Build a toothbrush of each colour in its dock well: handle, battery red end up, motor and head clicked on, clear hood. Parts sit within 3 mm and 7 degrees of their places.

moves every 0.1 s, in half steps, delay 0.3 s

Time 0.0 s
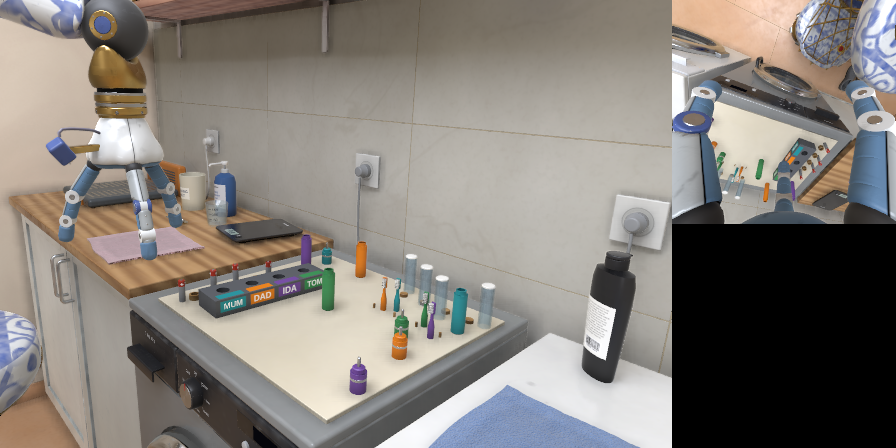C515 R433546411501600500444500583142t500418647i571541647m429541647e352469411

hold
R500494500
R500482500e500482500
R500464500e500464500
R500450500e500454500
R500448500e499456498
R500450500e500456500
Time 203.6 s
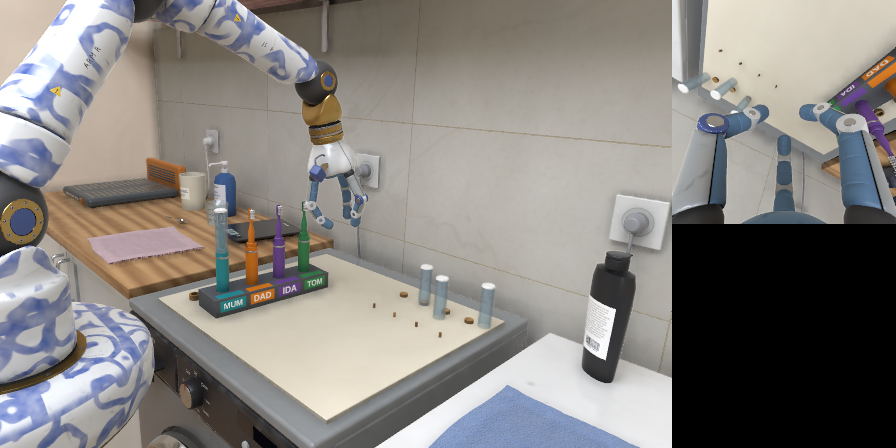C515 R510559482523597510432509573041t500472646i525514647m476514647e433471431

R604538492504512498500
R602538493504512498500
R599540495504512498500
R586538496502510499500
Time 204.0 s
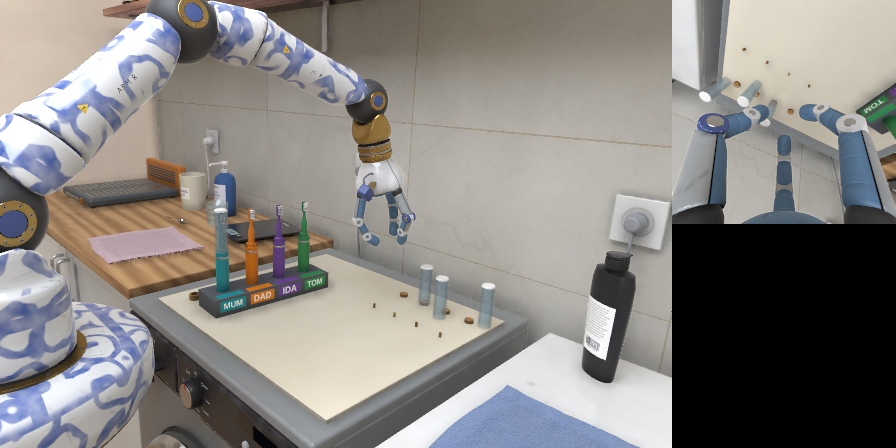C515 R532566480523597509439508579041t500472646i525514647m476514647e450485435

R569534497502508499500
R544530500
R522524499
R507514501501502497500
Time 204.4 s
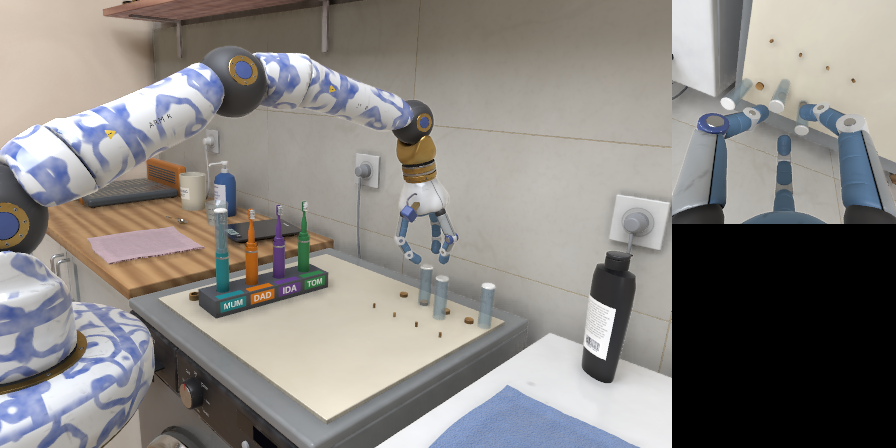C515 R550574479524597508445507583041t500472646i525514647m476514647e465503435

hold
hold
hold
hold
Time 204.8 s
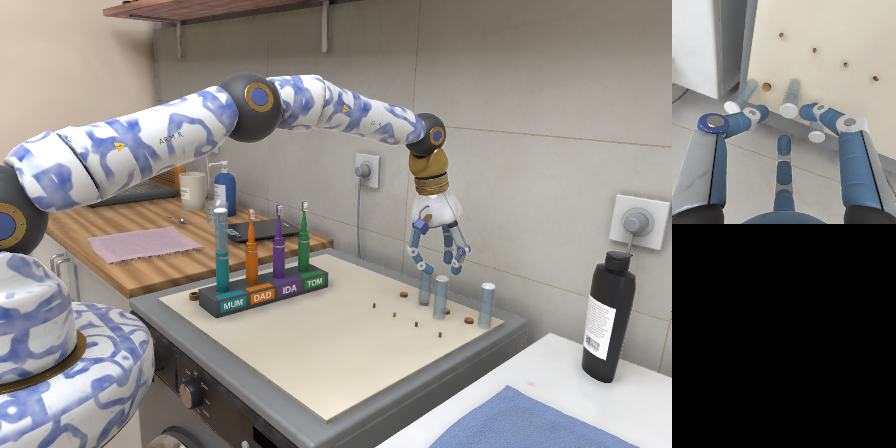C515 R553578479525597508446507584041t500472646i525514647m476514647e467507434

R501516502
R501530502
R503538501
R500534500
R500526500
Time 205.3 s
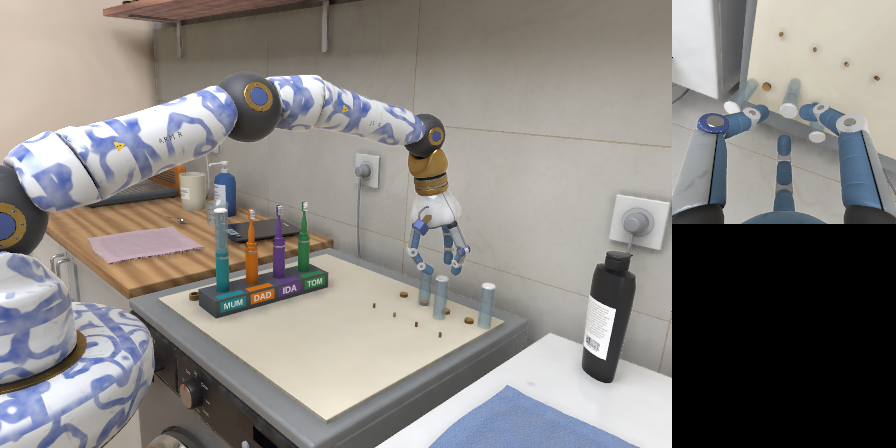C515 R553581480525597508446507584041t500472646i525514647m476514647e467508435

R498520501
R500510500
hold
hold
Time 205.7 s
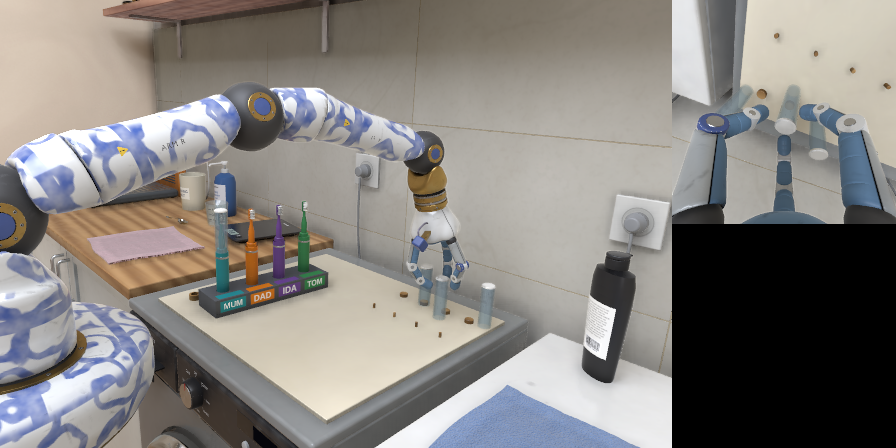C515 R553586480525597508446507584041t500472646i525514647m476514647e468511435

R500500500t500505500i496497500m504497500
R500500500
Rt500505500i496497500m505497500
Rt500505500i495498500m505497500
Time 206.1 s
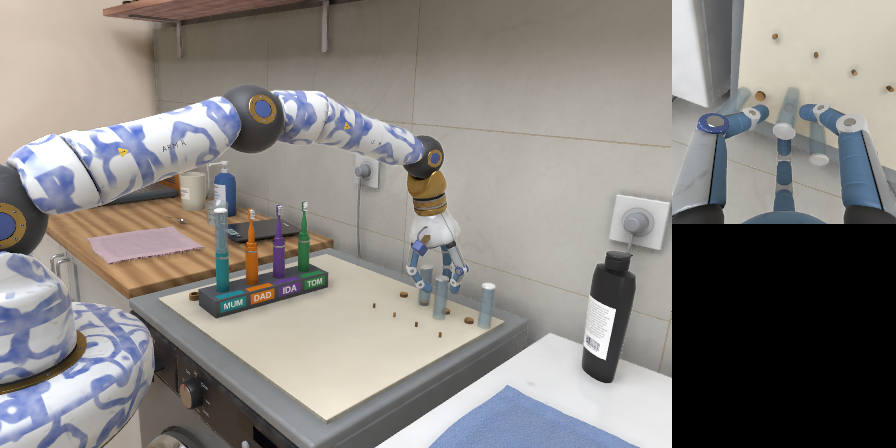C515 R553587480525597508446507584039t500473646i524514647m476514647e468511435

Rt500505500i495498500m505497500
Rt500505500i495498500m505497500
Rt500505500i495497500m505497500
Rt500501500i498499499m502499499
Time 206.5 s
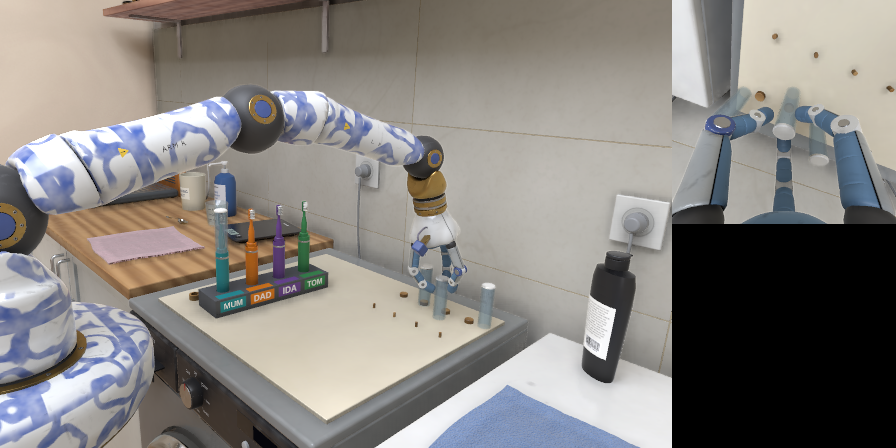C515 R553587480525597508446507584026t500480646i519511647m482510647e468511435

Rt500512494i483490491m517490490
Rt500524486i470482478m531482477
Rt500531478i462478466m538478466
Rt500530479m536479468
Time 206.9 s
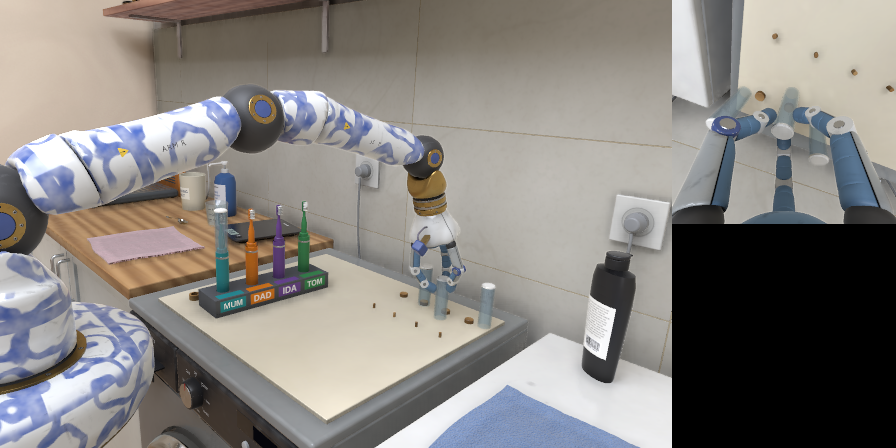C515 R553587480525597508446507584021t500482647i517510647m484509647e468511435

Ri463478467
Rt500528481
hold
hold
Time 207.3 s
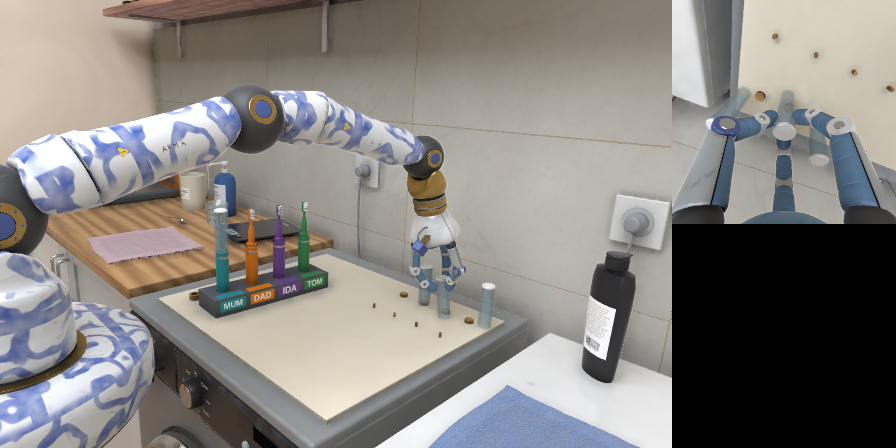C515 R553587480525597508446507584018t500484645i515510646m486508646e468511435

R500482500
R496466500
R479452503501500502500e479464507
R458446508
R433440513499500503500
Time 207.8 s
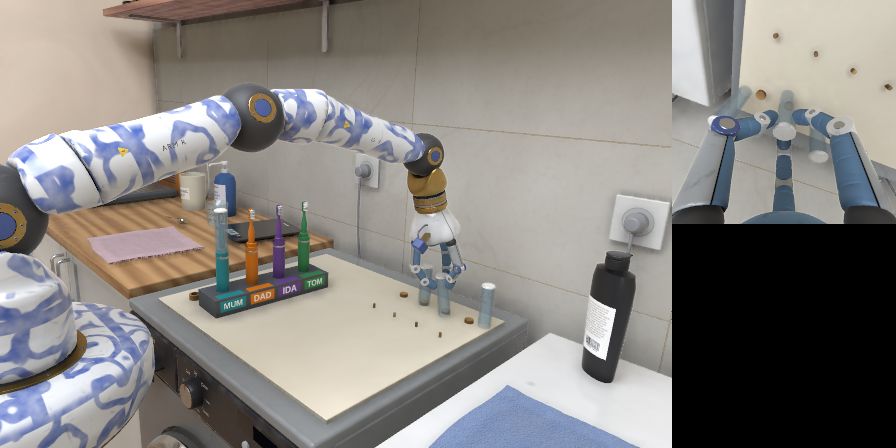C515 R553584480525597508446507584018t500484645i515510646m486508646e467509435

R416440514498500505500
R406440516498500505500i464476467m536480469
R405444517498500505500
R403446518498500505500
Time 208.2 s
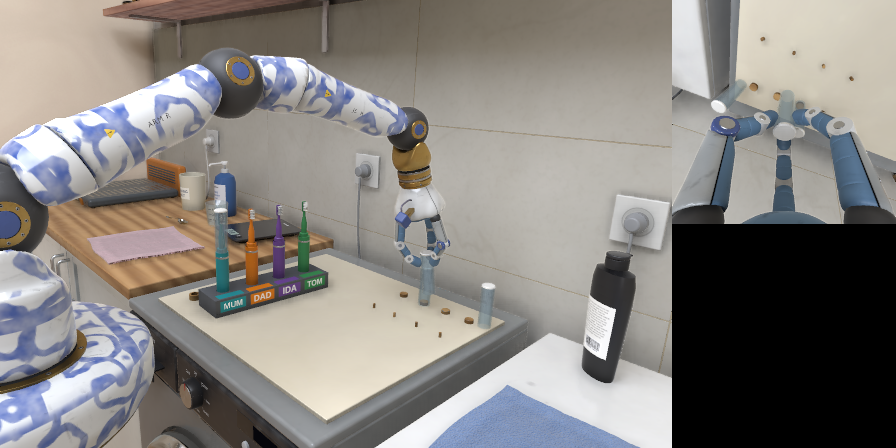C515 R540572482523597508446506584018t500484645i515510646m486508646e457495437

R403448518496500506500
R403448518496500506500
R401450519499500507500
R400450517499500507500
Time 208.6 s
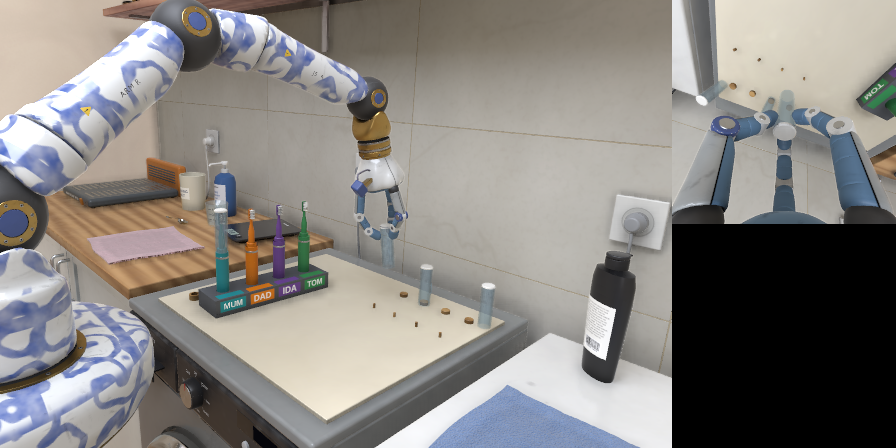C515 R520561486520598508446505584018t500484645i516510646m486509646e442480437

R400452517496500506500e439464486
R401452519496500506500e441468485
R399454520498500505500e445470481
R400456517499500507500e451472479
